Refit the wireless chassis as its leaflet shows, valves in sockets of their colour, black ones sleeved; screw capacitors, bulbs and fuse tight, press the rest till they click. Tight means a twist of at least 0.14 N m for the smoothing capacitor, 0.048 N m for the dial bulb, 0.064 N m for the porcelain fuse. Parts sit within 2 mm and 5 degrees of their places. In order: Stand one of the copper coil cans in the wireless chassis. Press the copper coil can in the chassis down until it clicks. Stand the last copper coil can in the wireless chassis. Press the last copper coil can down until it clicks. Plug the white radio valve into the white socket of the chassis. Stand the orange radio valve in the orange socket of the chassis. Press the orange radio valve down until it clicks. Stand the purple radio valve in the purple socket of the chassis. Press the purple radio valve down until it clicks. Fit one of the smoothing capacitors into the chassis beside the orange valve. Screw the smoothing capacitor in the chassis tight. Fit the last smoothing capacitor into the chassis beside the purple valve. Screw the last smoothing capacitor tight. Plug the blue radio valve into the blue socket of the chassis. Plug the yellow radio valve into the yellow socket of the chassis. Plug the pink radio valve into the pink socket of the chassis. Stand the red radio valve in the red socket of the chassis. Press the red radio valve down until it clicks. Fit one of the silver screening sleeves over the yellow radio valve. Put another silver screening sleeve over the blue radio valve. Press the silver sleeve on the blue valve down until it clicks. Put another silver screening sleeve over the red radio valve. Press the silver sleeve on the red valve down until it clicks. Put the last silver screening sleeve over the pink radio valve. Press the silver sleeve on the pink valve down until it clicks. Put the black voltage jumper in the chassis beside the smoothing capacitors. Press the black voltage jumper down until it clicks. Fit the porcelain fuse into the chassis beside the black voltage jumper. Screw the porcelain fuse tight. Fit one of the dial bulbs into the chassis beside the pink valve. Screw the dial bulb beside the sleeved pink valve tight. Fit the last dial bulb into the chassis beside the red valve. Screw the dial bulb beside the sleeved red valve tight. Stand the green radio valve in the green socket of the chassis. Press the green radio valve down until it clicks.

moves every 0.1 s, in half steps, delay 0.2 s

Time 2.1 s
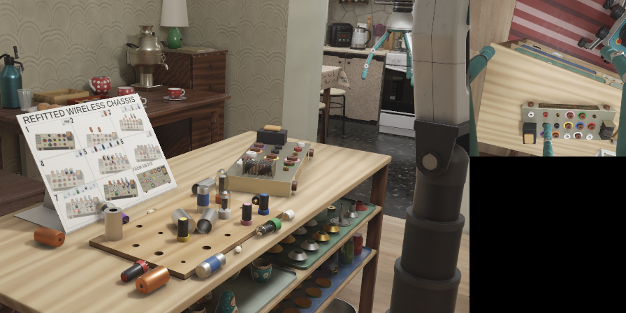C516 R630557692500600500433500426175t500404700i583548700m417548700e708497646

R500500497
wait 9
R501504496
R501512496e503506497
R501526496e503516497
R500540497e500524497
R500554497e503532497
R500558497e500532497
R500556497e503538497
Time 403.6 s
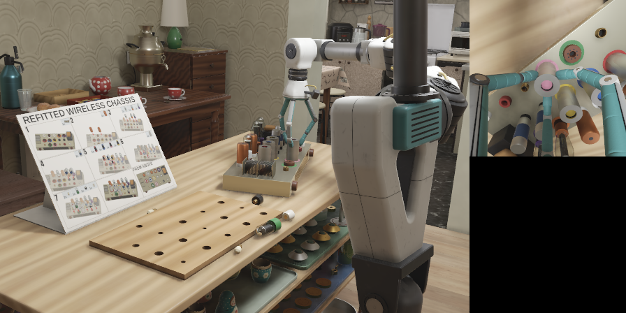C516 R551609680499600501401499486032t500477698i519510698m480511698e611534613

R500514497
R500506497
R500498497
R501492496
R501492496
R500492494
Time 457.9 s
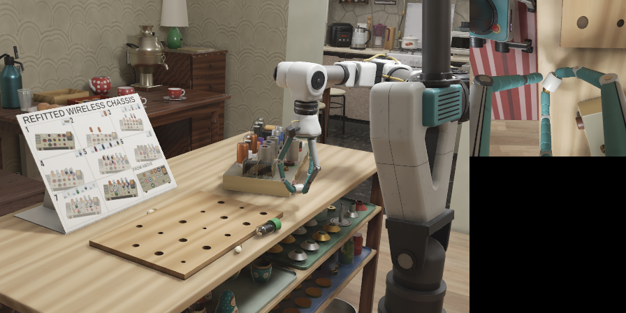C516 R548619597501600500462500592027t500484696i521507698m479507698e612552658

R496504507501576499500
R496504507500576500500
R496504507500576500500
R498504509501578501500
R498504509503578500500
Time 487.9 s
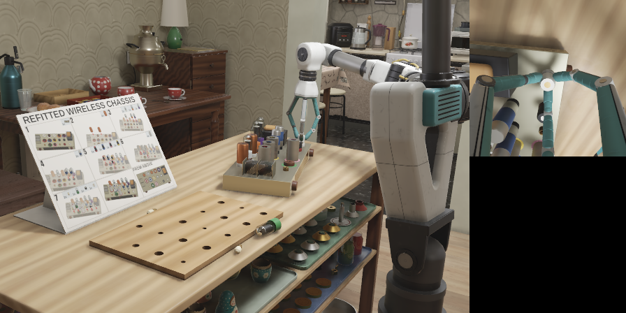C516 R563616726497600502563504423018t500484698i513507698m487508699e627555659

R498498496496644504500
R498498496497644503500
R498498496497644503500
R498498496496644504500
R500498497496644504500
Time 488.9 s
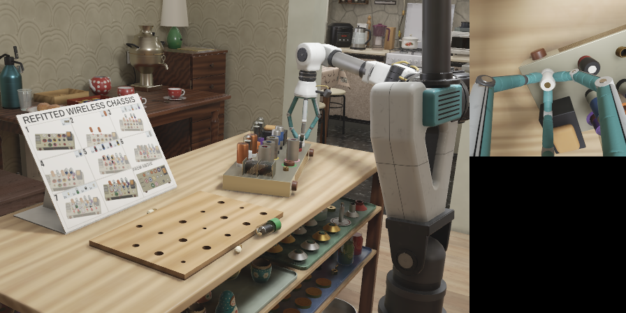C516 R563616726497600502403498475018t500484698i513507698m486508699e626557659

R500498497496636504500
R500498497499600504500
hold
hold
R501498496500506500500i471484486m530483485
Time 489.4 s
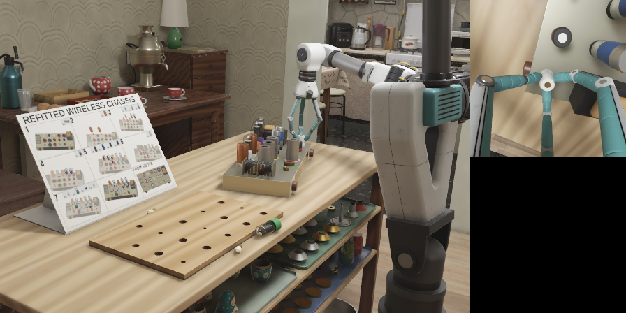C516 R563616726497600503416496553018t500484698i512509698m485506699e626557659

R503498497500502500500
Ri472483487m531484486
Rt500515496i481488492m522489491
Rt500507498i490494496m511494496
R500498497t500500499i499500500m500499500
Rt500499500i500501500m499500500
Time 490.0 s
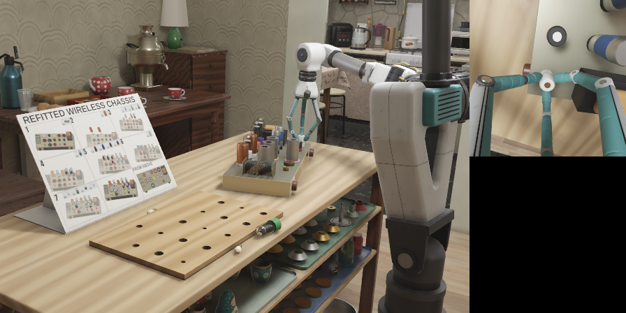C516 R563616726497600502417496556019t500484698i512509699m485507699e626558659

Rt500499500i501501500m499500500
Rt500499500i501501499m499501499
Rt500498500i502501500m498501500
R501500496m498501500
Rt500498500i502501500m497502500
R501500496501476499500i504501500m498503500
R501500496503434497500t500498501
R500500497503394497500t500498501
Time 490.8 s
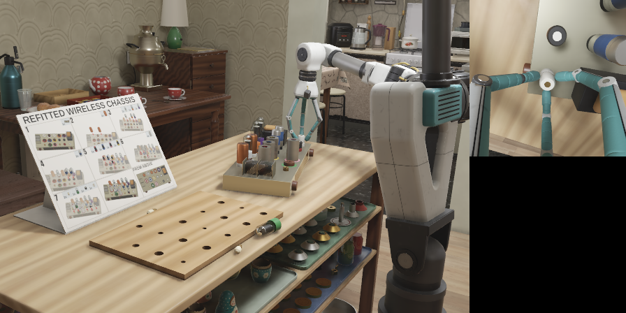C516 R563616726497600503416496554029t500479698i517511699m480509699e626557659

R500500497503370497500i502500500m500501500
R500500497505360497500i501500501
R500500494505356497500
R501498496505356497500
R501498496504356496500
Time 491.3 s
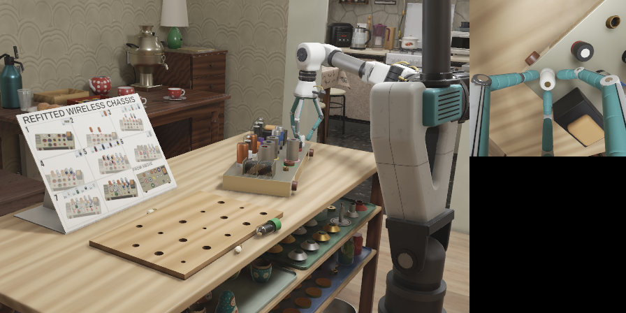C516 R563616726497600503404498473033t500477699i520512700m480511699e626557659

R500500497504356496500
R500500497504356496500
R501500496505356497500
R501498496505356497500
R501498496505356497500
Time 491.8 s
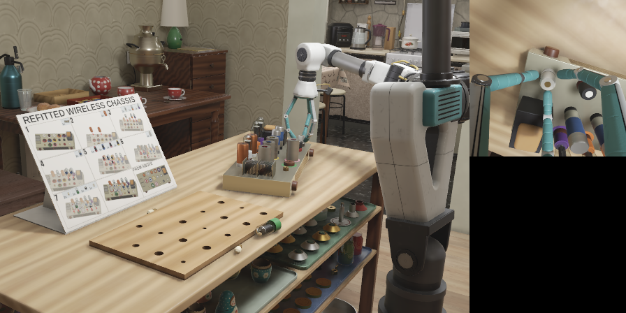C516 R563616726497600502471501404033t500477699i520512700m480511699e626556659

R501498496505356497500
R501500496504356496500
R501500496504356496500
R500500497504356496500
R500500497505356497500
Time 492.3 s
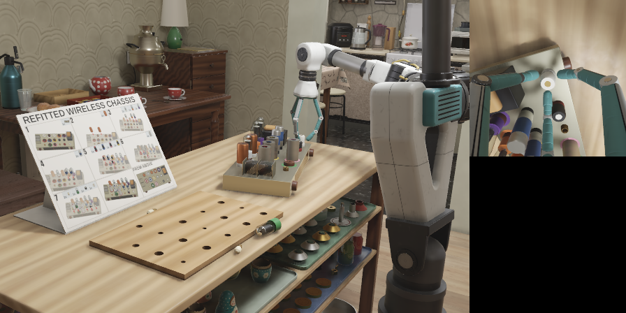C516 R563616726497600503565504424033t500477699i520512700m480511699e626555659

R500500497505356497500
R501500496505356497500
R501500496504356496500
R501500496504356496500
R500500497504356496500
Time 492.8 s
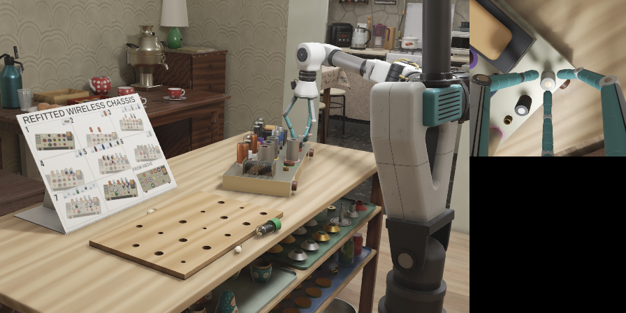C516 R563616726497600503599502514033t500477699i520512700m480511699e627555659

R500500497505356497500
R500500497505356497500
R501500496504356496500
R501498496504356496500
R501498496504356496500
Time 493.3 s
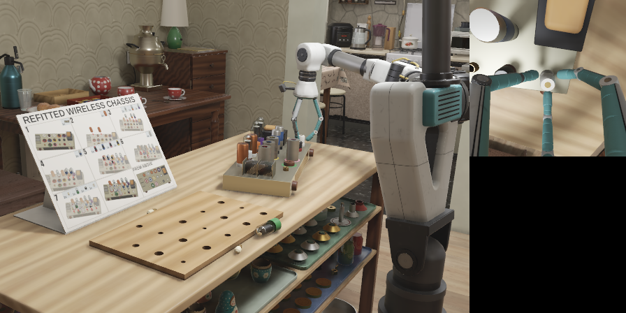C516 R563616726497600503550499586033t500477699i520512700m480511699e627554659

R501500496503380497500
R501500496501424499500
R500500497501464499500
hold
Rt500504501i495497500m504498501
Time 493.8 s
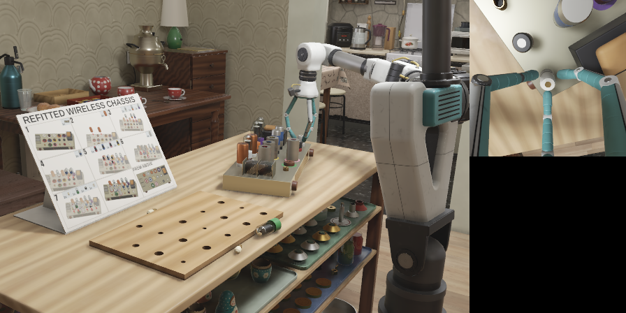C516 R563616726497600503471497596033t500477699i520512700m480511699e627554659

R501500496
R501500496500500500500t500504500m504498500
Rt500505498i494496498m506497498
R501500496499524501500t500511496i486492495m514492495
R501500496499566501500t500509497i488493496m512493496
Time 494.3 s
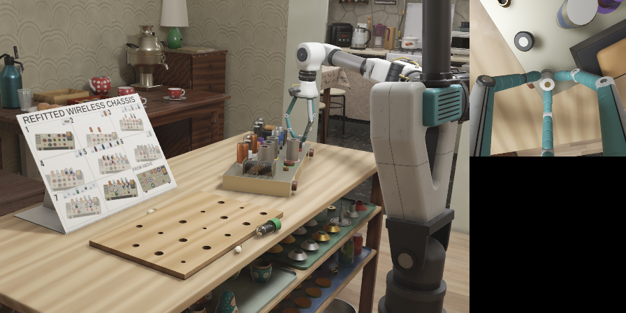C516 R563616726497600503469496595023t500482699i515509700m484509700e627554659

R501500496497606503500t500510497i486492495m514491495
R501500496497628503500t500510497
R501500496496638504500i485493495
R500500497496640504500t500512497i484492494m515490494
R498500496496642504500t500513496i482491493m516489493
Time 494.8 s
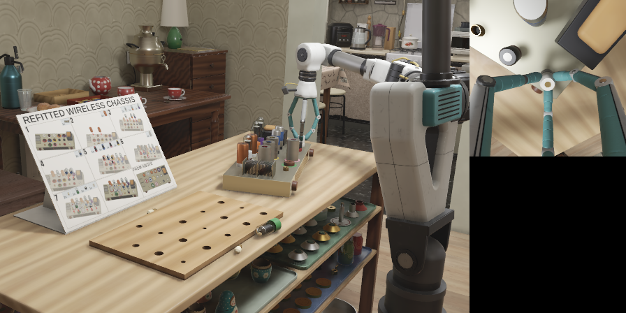C516 R563616726497600503533498594020t500484698i514508699m486509699e627554659

R498500496496642504500
R500500494496642504500t500512497i483492494m515489494
R501500496496642504500t500510497i485492495m514490495
R501500496496642504500m513490495
R500500497496642504500t500509497i487494495m511491495
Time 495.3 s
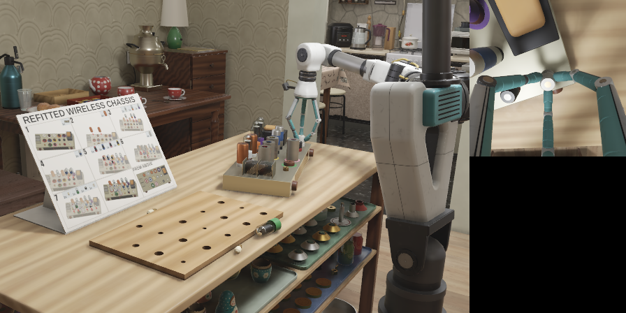C516 R563616726497600503597502524020t500484699i514508699m486509699e627555659

R498500496496642504500t500507498i488495496m510492496
R498500496496642504500i489495497m509493497
R500500494496642504500e493492502
R498500496496640504500
R498500496496640504500t500506498i490495497
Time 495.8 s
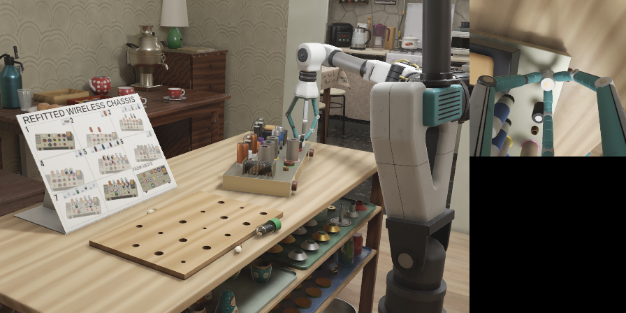C516 R563616726497600503573504432020t500484699i514508699m486509699e627555659

R498500496496642504500i490496497m508494497
R498500496496642504500i491497497m507494497
R500500497495642503500t500506498
R500500497495642503500i490496497m508494497
R500500497496642504500t500508498i488495497m510493497
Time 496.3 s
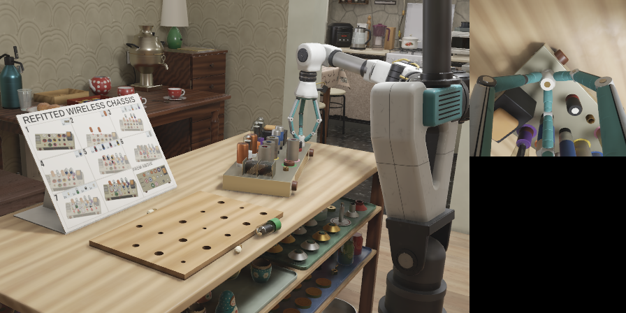C516 R563616726497600503484502401020t500483699i514508699m486509699e627555659

R498500496497642503500t500509498i487494496m511492496
R500500497497642503500t500509497
R500500497496642504500t500508497i488495496m510493496
R500500497496642504500t500506498i491497497m508494497
R500500497496642504500t500505498m507495497
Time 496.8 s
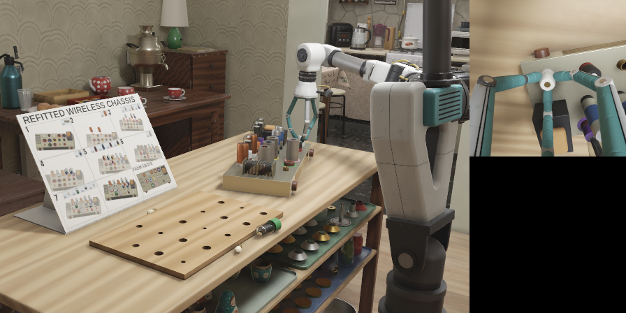C516 R563616726497600503409499459020t500483699i514508699m486508699e626556659

R500500497496642504500t500507498i490496497m509494496
R500500497497618503500t500508498i488497496m510492496
R501500496499576501500t500511497i483496495m512490495
Rt500512496i481497494m512487494
Ri483497495m510486495
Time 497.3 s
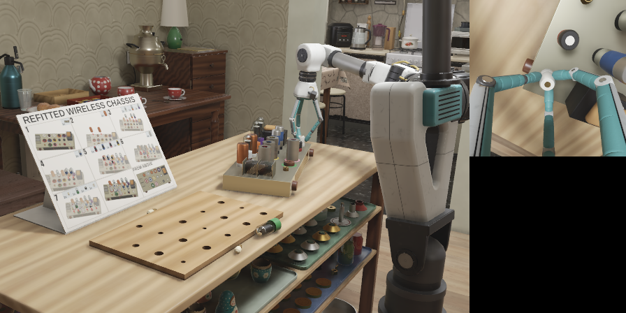C516 R563616726497600503410496543020t500483699i515506699m488511699e626556659

Rt500510497i484499495m509486495
hold
Ri484499495m508485495
R500500497500488500500
R500500497500478500500t500507498i488499497m507490497
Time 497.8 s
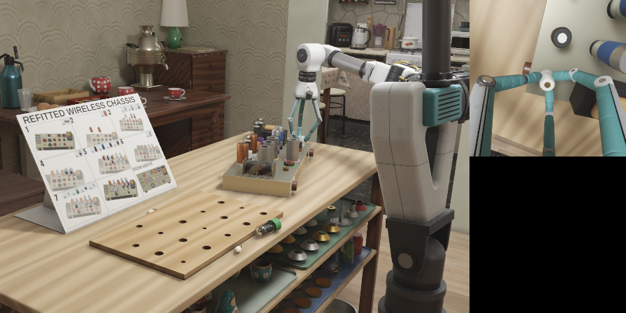C516 R563617726497600503412496548019t500483699i514506699m487511699e626557659

R500500497500478500500t500503499i496500499m502496499
Rt500499500i501500500m500501500
Rt500499500i502500500m500501500
Rt500498500i502500500m499502500
Rt500498500i502501500m498501500
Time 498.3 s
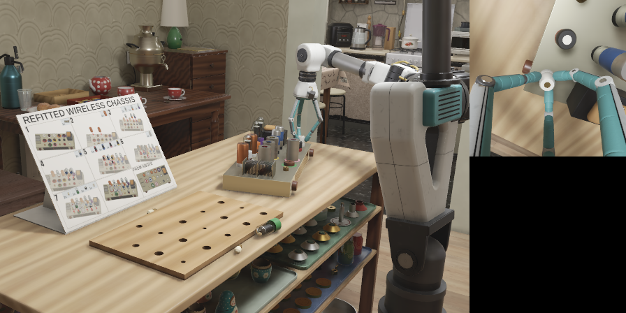C516 R563616726497600502408496538023t500482699i516507699m486511699e626556659

Rt500496500i503502500m497502500
Rt500497500i504503500m496502500
Ri503503500m496500500
hold
R501498496501492499500
R501498496503458500500t500499501i500501500m499499500
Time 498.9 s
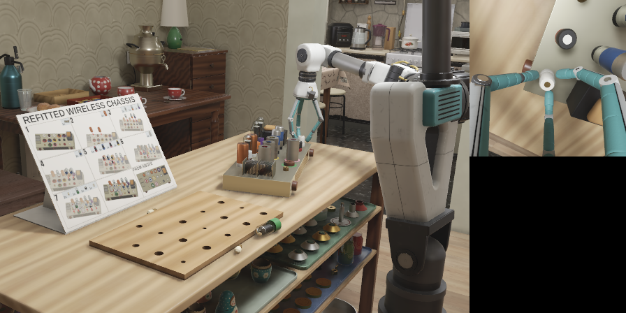C516 R563617726497600502408496538033t500477699i520511699m481513700e626556659

R501498496504418498500
R501500496504388498500
R501500496504376496500
R500500497504372496500
R500500497504376496500
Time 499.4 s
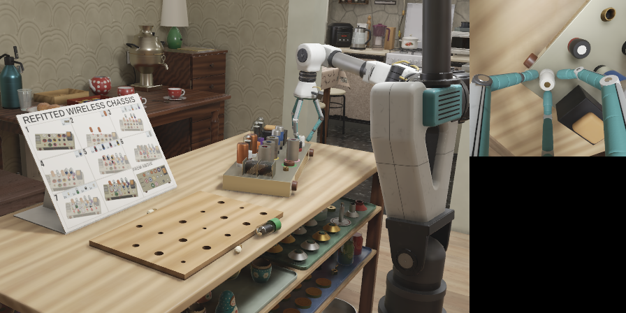C516 R563617726497600503401497487034t500476700i520512699m480512700e627556659

R500500497503408497500
hold
hold
R501500496t500504500i498499500m503499500
Rt500506500i496498500m504497500
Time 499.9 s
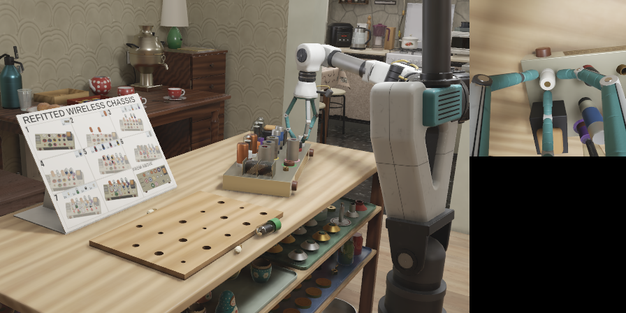C516 R563616726497600502424500435034t500476700i520512699m480512700e626556659

Rt500506500m504497500
Ri496498500m503498500
Rt500507498i493496498m508496498
Rt500512496i486492495m514492495
R500500497501504501500t500510496i489494496m512493495
R500498497499522501500t500510497i490494497m510494496
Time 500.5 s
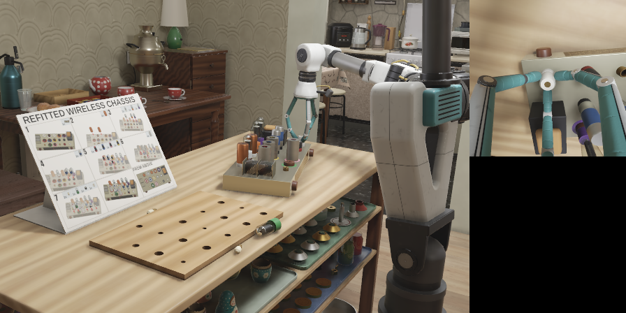C516 R563617726497600502424500434021t500483699i515508699m486508699e626556659

R501498496499546501500t500509498i491495497m509494497
R500498494499564501500t500510497i489494496m511493496
R500498494499568501500i488495496m510492496
R500498494499550501500t500509497i489498497m507492497
Rt500508498i489501498m505491498
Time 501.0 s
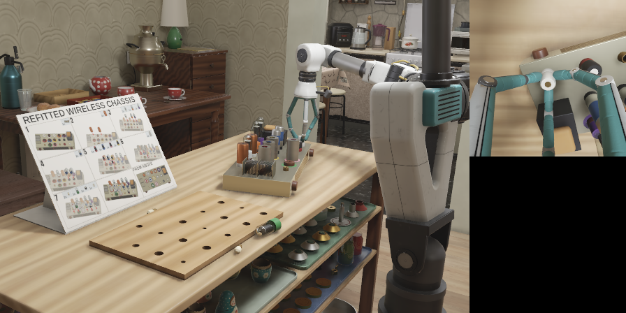C516 R563617727497600503409498459020t500484699i516506699m488510699e626556659

Rt500507498m504490497
R500498494500504500500i489502498m503490498
Rt500506499i491502498m503491498
Rt500505498i494499498m502494498
Rt500505499i495498499m502495499
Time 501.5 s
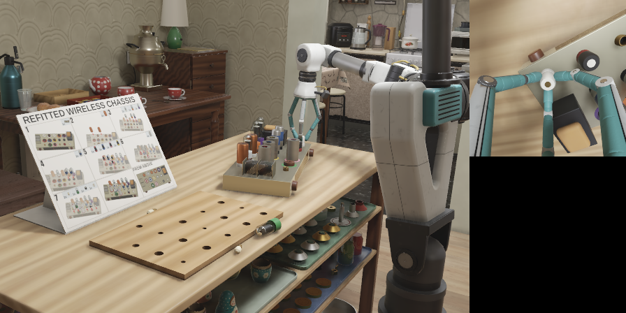C516 R563616726497600502404498470021t500483700i514510699m486508699e626556659

R501500496500520500500t500504499i498498499m502497499
R501500496499552501500t500506498i496497498m504496498
R501500496499564501500i495497498m505495498
R500500497499550501500i495498498m504495498
Rt500508498i490497497m508493497
Rt500510498i486496496m511491496
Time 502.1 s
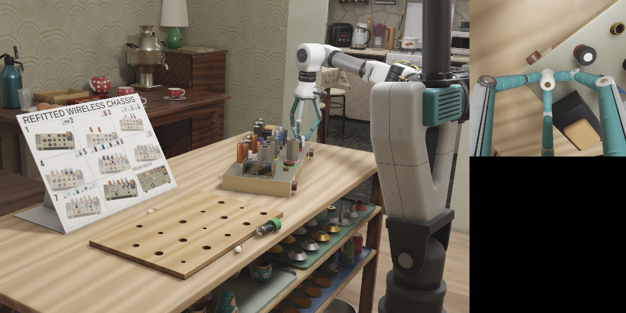C516 R563617726497600502400497494021t500484699i515508699m485508699e626556659

Rt500511497i484496495m512490495
Rt500510497i485497496m511491496
hold
Rt500516494i477492492m518487492
R500500494501506501500t500519493i475491490m521485490
R500500494500534503500
R498498496499560501500i474491489m521485490
R498498496499558501500t500519493i473491489m522484489
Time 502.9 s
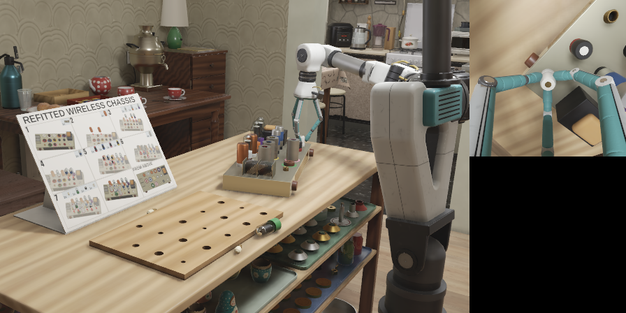C516 R563617726497600503400497503019t500485699i515507699m486508699e626556659

Ri471491488m521481489
Rt500520493i470493489m521479489
Ri468494488m521478489
R498498496500504500500i468495488m520477489
Ri468496489
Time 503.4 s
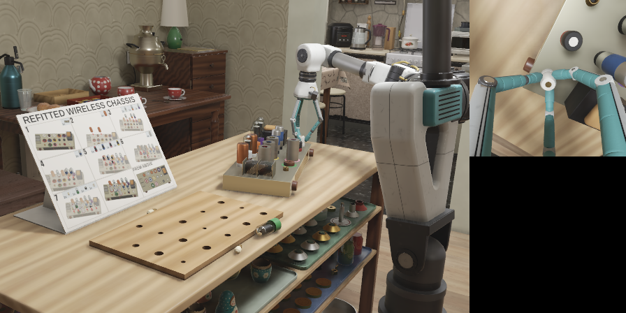C516 R563617726497600503405497529019t500485699i516505699m488511699e626556659

Ri469497489m519476489
hold
R498498496501516501500t501519493i469499489m518476489
R498498496500544503500
R498498496499556501500t501519493i468500488m517475489
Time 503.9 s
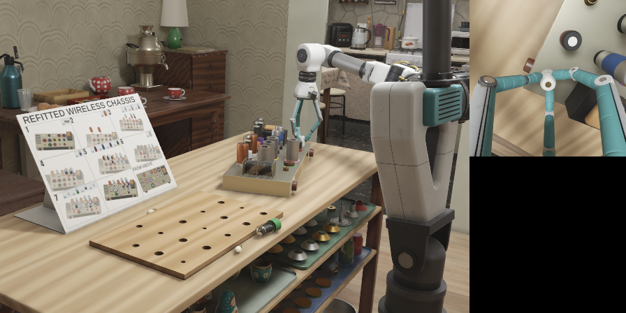C516 R563617726497600502405497531019t500485699i516505699m488510699e626556659

R498498496499544501500t501519493i467501488m517474489
hold
Rt501520493i466503488m520472488
hold
Rt501520493i467504489m519471487
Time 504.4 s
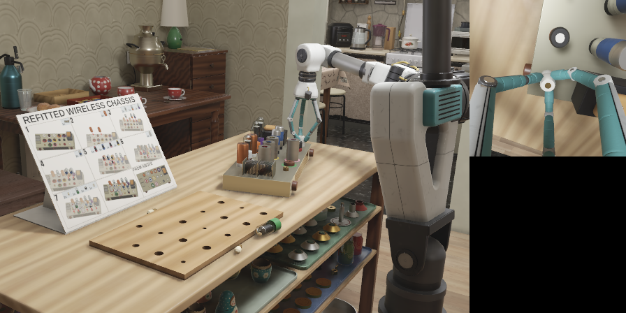C516 R563617726497600502415497553018t500485699i514503698m487511699e626557659

R499498499501500501500t501519494i469504490m518471488
R500498500501480501500
R500498500503462500500t501514495i480497493m517484492
R500500500501464499500t500505498i492501498m505493498
Rt500500499i501500500m500501500
R501500499500490500500t500500499i501501500m500502500
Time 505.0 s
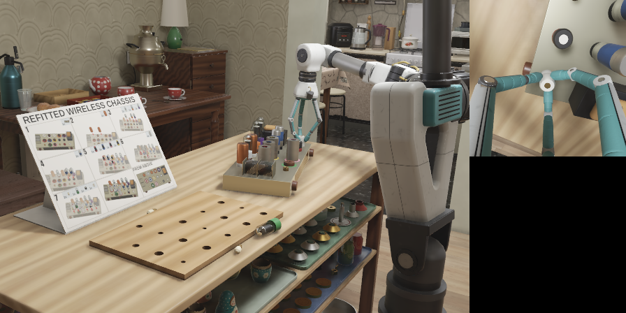C516 R563616726497600503408496540019t500484699i514503698m485509699e626557659

R501500499t500499500i502501500m500503500
Rt500499500i502501500m499502500
Rt500496500i505504500m496503500
Rt500494500i504505500m496501500
Ri503506501m497500500
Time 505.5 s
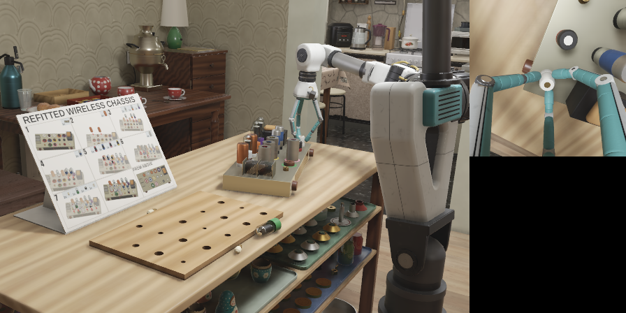C516 R563616726497600502407496536027t500480699i518505699m483512700e626557659

Rt500498501m498499500
R501496496
R501478496i500501500
R501454496i500501500
R498420493
